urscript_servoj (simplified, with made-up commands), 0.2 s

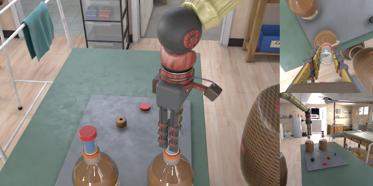R joints -32 4 23 93 0 61 56, 488 281 276, 0 0 -100, -41 -91 0, 31. Torso joints 244. Camera 524 785 799, 6 -79 -61, -100 -6 -2
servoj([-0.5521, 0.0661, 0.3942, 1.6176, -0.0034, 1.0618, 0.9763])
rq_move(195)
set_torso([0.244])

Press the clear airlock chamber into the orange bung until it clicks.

servoj([-0.5512, 0.0608, 0.3935, 1.6201, 0.0010, 1.0595, 0.9735])
rq_move(213)
